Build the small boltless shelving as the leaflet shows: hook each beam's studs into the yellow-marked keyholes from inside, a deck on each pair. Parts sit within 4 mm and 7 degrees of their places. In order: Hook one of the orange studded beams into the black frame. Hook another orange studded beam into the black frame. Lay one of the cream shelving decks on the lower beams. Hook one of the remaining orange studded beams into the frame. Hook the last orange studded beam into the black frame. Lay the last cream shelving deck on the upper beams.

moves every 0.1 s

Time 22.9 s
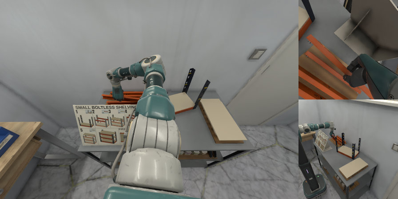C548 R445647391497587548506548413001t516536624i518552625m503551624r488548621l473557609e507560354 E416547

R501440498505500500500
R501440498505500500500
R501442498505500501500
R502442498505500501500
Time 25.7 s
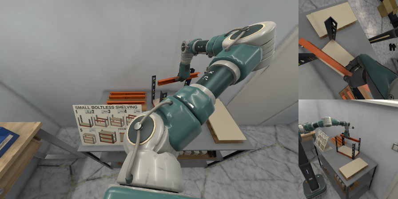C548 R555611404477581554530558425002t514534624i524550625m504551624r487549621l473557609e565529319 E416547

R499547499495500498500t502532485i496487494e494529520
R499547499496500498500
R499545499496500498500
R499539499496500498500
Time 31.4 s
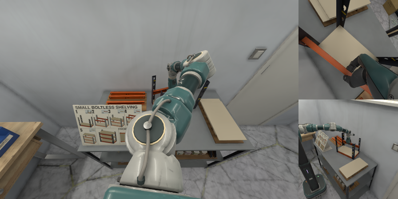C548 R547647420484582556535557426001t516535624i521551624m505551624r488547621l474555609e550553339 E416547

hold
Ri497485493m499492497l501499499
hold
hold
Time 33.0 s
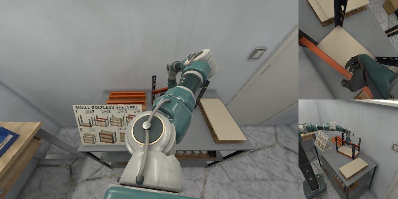C548 R545646418484582556535557426034t515520624i524570625m504569625r488569622l473570609e551552339 E416547

Ri497501500
R498497497t500505500i498498500m500498500r500498500l500499500
R499491497t500506499m500499500
R500484496t501515497i499494499m500497499
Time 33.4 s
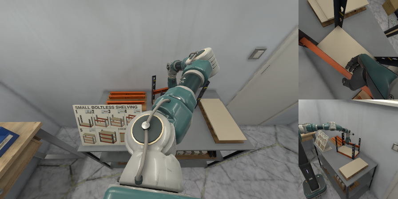C548 R545644418484582556535557426027t515526624i521569625m504568625r488568622l473571609e551550338 E416547

R500479495t500502500i499500500m501500500
R500477495t501508498i499495499m500497499
R499480497t499494502i500501501m500500501e503497498
R499485498
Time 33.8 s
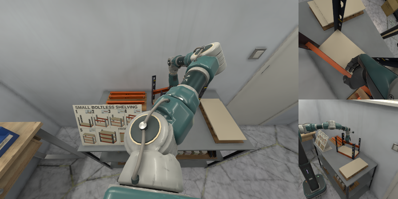C548 R546635417484582556535557426021t515531624i521566625m504567625r488568622l473570609e554545336 E416547

R499492498
Rt500497500
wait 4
R499500498
hold
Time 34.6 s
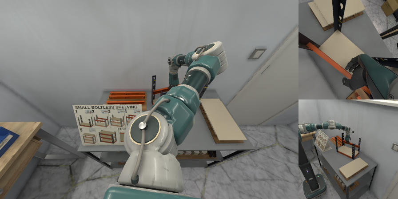C548 R546634417484582556535557426026t515526624i521567626m504568625r488568622l473570609e554544335 E416547

hold
hold
R499487498t500498500i500502500m500502500r500502500l500502500
R499473498
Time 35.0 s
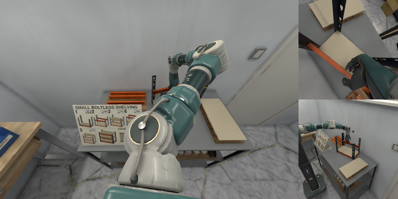C548 R546630416484582556535557426028t515525624i521568626m504569625r488569622l473571609e555543334 E416547

R499460498
R497452499500500501500
R496447500501501501500
R493448501501502502500e500486495
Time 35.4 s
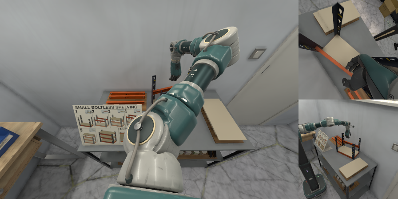C548 R545609417484581556533558426030t515524624i521569626m504570625r488570622l473572609e556533330 E416547

R486458504503503505500
R478471508505505509500
R466487511507509514500
R455499514509513518500
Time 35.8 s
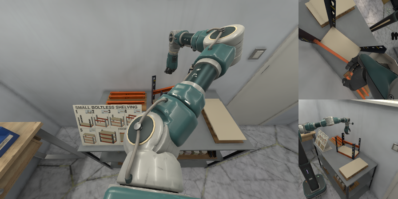C548 R534599421478573564515568428030t515524624i521569626m504570625r488570622l473572609e556531329 E416547

R448506515509516521500
R445508515508518524500
R445508514506520526500
R446508512505521526500e498525509
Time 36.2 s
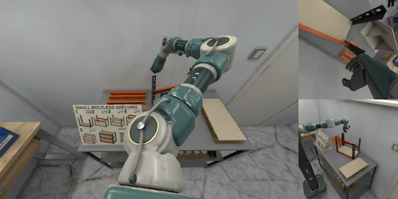C548 R511602428475557578470572437030t515524624i521569626m504570625r488570622l473572609e557538331 E416547

R450507510503520525500
R454505509501520524500
R456504508498521525500
R457505507497522525500
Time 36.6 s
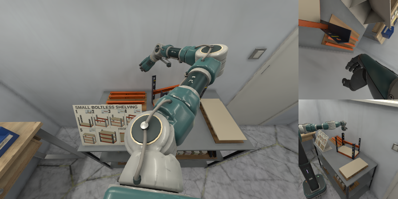C548 R492604433481550585429552453030t515524624i521569626m504570625r488570622l473572609e555545334 E416547

R459505506496522525500
R462505505494523525500
R464505504493523525500
R467505504493523525500
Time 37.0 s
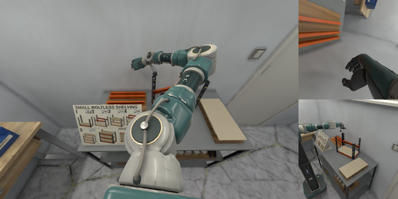C548 R476606436491553584404517479030t515524624i521569626m504570625r488570622l473572609e550547338 E416547

R470505503492523524500
R472506503491523523500
R474507502490522522500
R477507501490521521500
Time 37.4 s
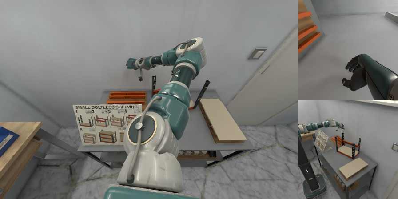C548 R465610437498564577402482513030t515524624i521569626m504570625r488570622l473572609e541544343 E416547

R479508499490522521500
R480509498490523521500
R481512498489524520500
R482514497488525520500
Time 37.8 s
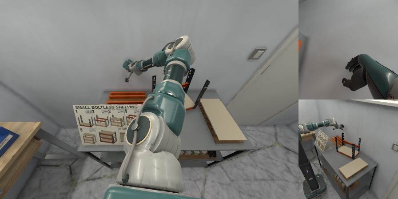C548 R457615437502576564423460550030t515524624i521569626m504570625r488570622l473572609e531543348 E416547

R483516494488525519500
R485517492488526518500
R487518491489525516500
R489519490489524515500
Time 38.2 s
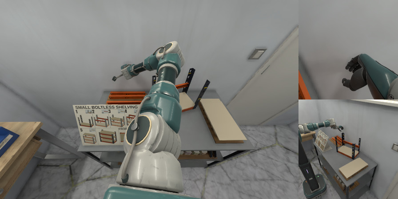C548 R451624433501587549460456580030t515524624i521569626m504570625r488570622l473572609e523549351 E416547

R490522489490524513500
R492526488491524511500
R494534490493519509500
R496541492495513506500
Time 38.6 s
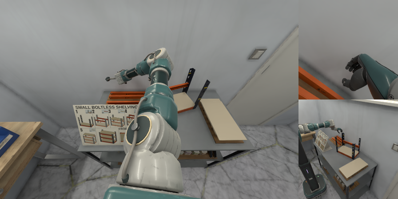C548 R447638429500593536494464593030t515524624i521569626m504570625r488570622l473572609e513556353 E416547

R498546495497508503500
R499546497
R501539498500501500500
R501530498
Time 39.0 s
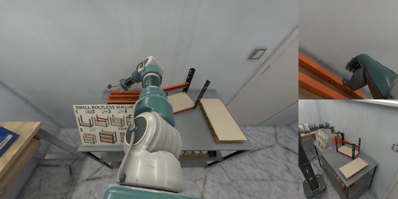C548 R447657428500594534500466594030t515524624i521569626m504570625r488570622l473572609e503565354 E416547

R501520498
R501513498
R501506498
hold
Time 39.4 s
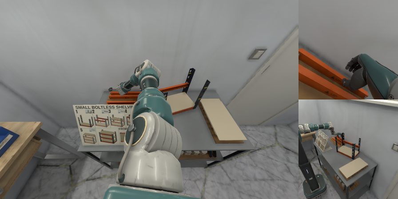C548 R447662428500594534500466594030t515524624i521569626m504570625r488570622l473572609e499569353 E416547

R501499499
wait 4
R502499499
R503498499
hold
hold
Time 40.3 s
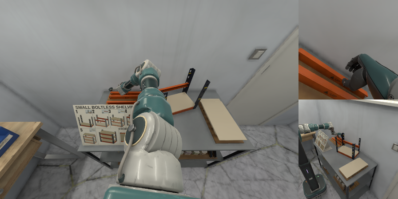C548 R447662428500594534500466594030t515524624i521569626m504570625r488570622l473572609e500569353 E416547

hold
R499507501
R498514504500501501500
R497518506
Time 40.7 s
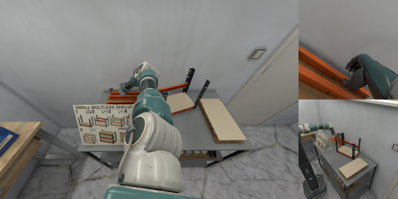C548 R447665429500594534501466594030t515524624i521569626m504570625r488570622l473572609e497572353 E416547

R497518506500501500500
R498519504
R499518502
R500515500
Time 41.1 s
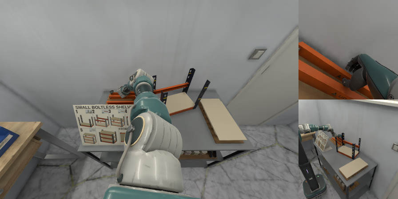C548 R446674432501594534501466594029t515525624i521569626m504570625r488570622l473572609e491580350 E416547

R501513498t500502501i500496500m500497500r500497500l500498500
R501508498498500500500t500504501i500494500m500495500r500495500l500495500
R501501498495500500500t500505500i500494500m500495500r500495500
R501498498493500500500t500506500i500494500m500494500r500494500l500495500
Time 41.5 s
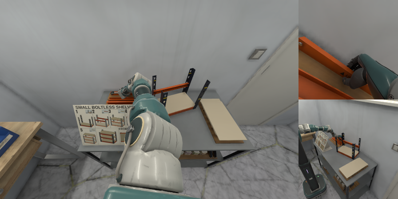C548 R446678431501595530501470595021t515528625i521564626m504565626r488565622l473568609e489583349 E416547

R501497498491500500500t500506500i500494500m500494500r500494500l500500499
R501498498490500500500t500505500i500494500m500494500r500494500l500501500
R501498498490501501500t500506500i500493500m500494500r500494500
R501498498490501501500t500501499i500498499m500494499r500494500
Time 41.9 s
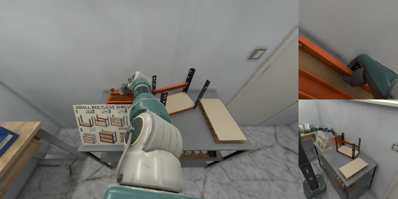C548 R446678431501599516502484599009t515534625i521557626m504558626r488558622l473569609e489582349 E416547

R501497498491500500500i500500499m500494499r500494500
R501497497493499500500m500495500r500495500
R501498497494500500500t501509498i500495499m500500499
Rt502521493i499487496m501498498l500499500
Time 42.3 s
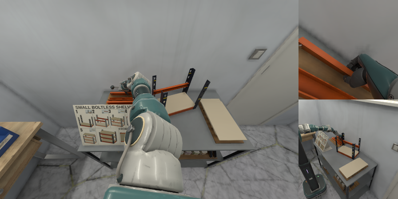C548 R446678431500600504502496600004t515535624i521556625m504552625r488552622l472569609e487583349 E416547

R501497497499499500500t504531486i499482493m501495496r500495498l500498500
R501491497500496499500t504530485i499484493m501493496r501494497
R502484496500494498500l500498500e505487505
R502476494t502529485m500494497l500498500
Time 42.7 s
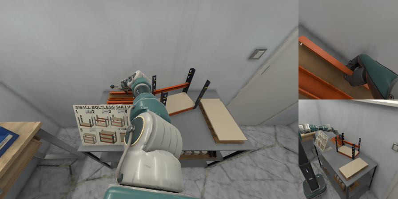C548 R446676430502600503497497600000t517539624i526551624m505552623r488551622l472567609e489580350 E416547

R502471491500498499500i494487494r500496498
R502473490l500498500
R502478491
R501488494i498484492l500498500
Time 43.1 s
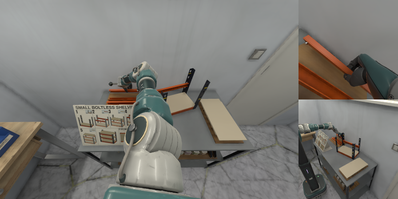C548 R446665428503600503495497600000t516539623i521553625m504552623r488549621l472564609e497570353 E416547

hold
Rl501498500
R501498498
R502495497l500498499
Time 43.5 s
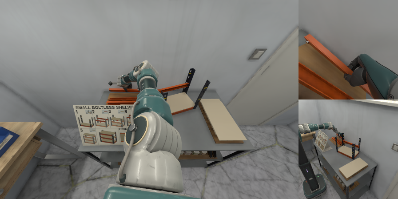C548 R445665427503600503495497600000t516540623i519553624m504551623r488549621l473563609e497570353 E416547

R502485495499500501500
R501474493
R501464490498500501500
R501457488497500501500
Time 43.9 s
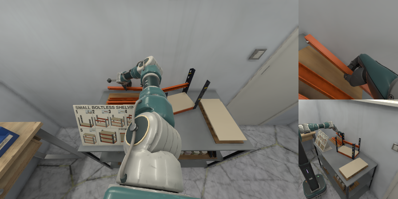C548 R445655425502600501495499600000t516540623i519553624m504551623r488549621l472561608e503564353 E416547

R502451488497500501500
R501447487497500500500
R500443486496500500500
R500440486496500501500m500495498r500499500
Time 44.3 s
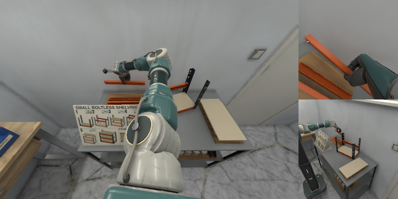C548 R445633420501600497495503600000t516540623i519553624m504551623r488549621l472561608e514555353 E416547

R501441486496500501500e518493497
R501444486496499501500
R500446485495496501500
R500449483495492500500
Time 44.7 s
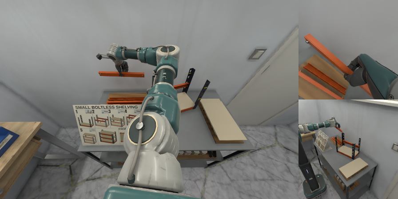C548 R446608415500600492492508599000t515540623i519553624m504552624r487549621l472561608e521551352 E416547

R500459478493488500500
R501470474492484500500
R501481469491481499500
R501489466490479498500
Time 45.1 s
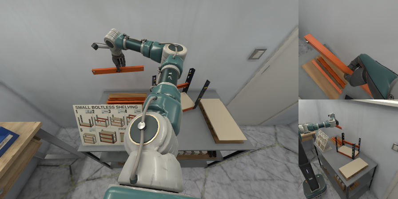C548 R446594404504598482471519594000t515540623i519553624m504552624r487549621l472561608e526550350 E416547

R500494465490480497500
R500496467492482497500t502529485r501498499
R500497475494486499500e504504499
R500498483496491500500
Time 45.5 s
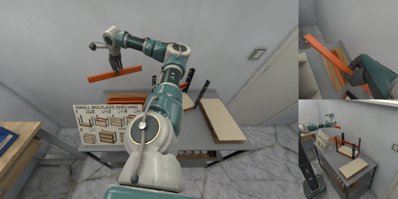C548 R447593391514595473448530580000t515540623i519553624m504552624r488549621l472561608e529550350 E416547

R500499491498495500500
R501499496
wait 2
R500499498
hold
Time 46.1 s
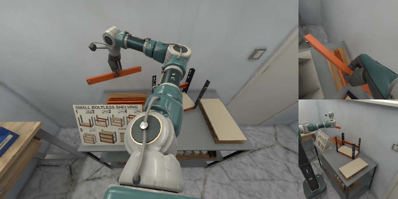C548 R447593388515595472445532577000t515540623i519553624m504552624r488549621l472561608e529550349 E416547

hold
hold
B498500499
B492499497
B483498494
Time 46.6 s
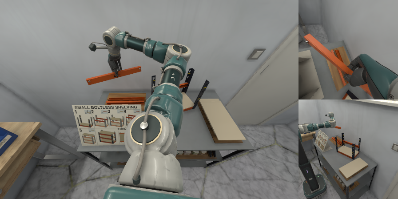C548 R447593388515595472445532577000t515540623i519553624m504552624r488549621l472561608e529550349 E416547

B473496490
B464495487
B457495485
Rt502529485i500483492r500499500 B451495483
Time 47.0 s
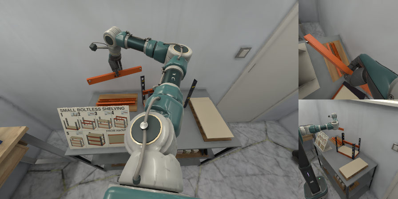C548 R447593388515595472445532577000t515540623i519553624m504552624r488549621l472561608e527550349 E416547

B447494481
Rt501529485i499484493 B443493479
Ri495489495r500496498 B441493479
Ri494491496l501499500 B441493479
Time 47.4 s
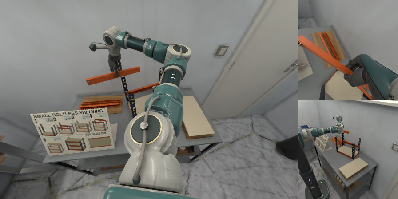C548 R447593388515595472445532577000t515539623i523552625m504552624r487551622l472562609e525550349 E416547

B442493479
Ri498485493 B444494479
Rt503529485i499483492r501498499 B448494481
B453495483
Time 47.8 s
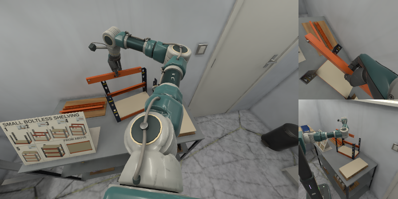C548 R446593388515595472445532577000t514540623i517553624m504552624r488549621l473561609e525550349 E416547

Ri502482491 B459495486
B466496488
R498499499 B475497491
B484498494
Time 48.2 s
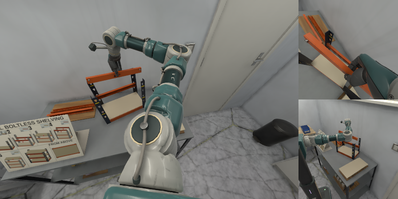C548 R446593388515595472445531577000t514540623i518552624m504552624r488549621l473561609e527550349 E416547

B493499497
hold
Ri501483492r500499500
hold
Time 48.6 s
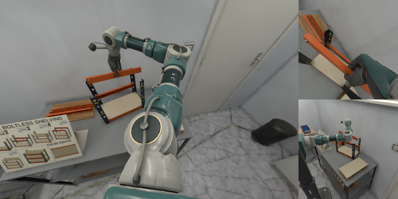C548 R447593388515595472445532577000t514540623i521552624m504552624r488550622l473561609e530550349 E416547

hold
Ri498487494r500497499
hold
hold
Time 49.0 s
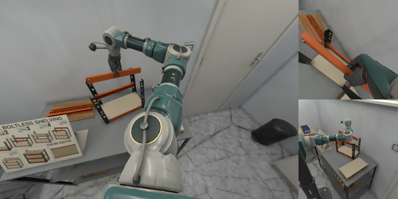C548 R447593388515595472445532577000t515539623i523552624m504552624r487550622l473561609e529550349 E416547

hold
R497506498
R493515497
R492526497501499500500
